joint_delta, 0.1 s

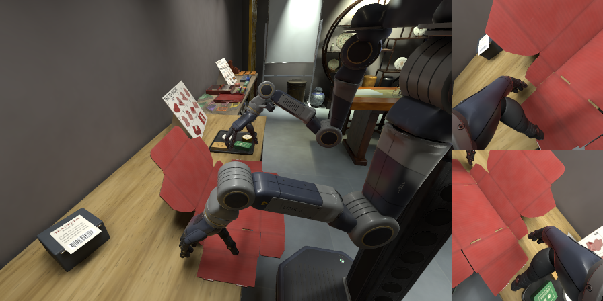R joints 21 11 -16 108 23 -89 -25, 452 -177 906, -7 3 -100, 89 45 -5, 96, tips 15 -13 123, 21 105 125, 4 106 125, -13 107 122, -28 105 102. L joints 11 13 6 97 8 -86 -21, 459 275 851, -21 2 -98, -97 9 21, 96, tips 15 12 123, 21 -106 124, 4 -107 125, -13 -107 121, -28 -105 102. Torso joints 635. Base. Camera 334 584 1317, 21 -84 -49, -97 -22 -4

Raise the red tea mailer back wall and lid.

R442539471434387510666500t500500500i500502499m500500500r500500499l500500500 L499483500479501537497500t500500500i500499500r500500500l500500500 B500500500
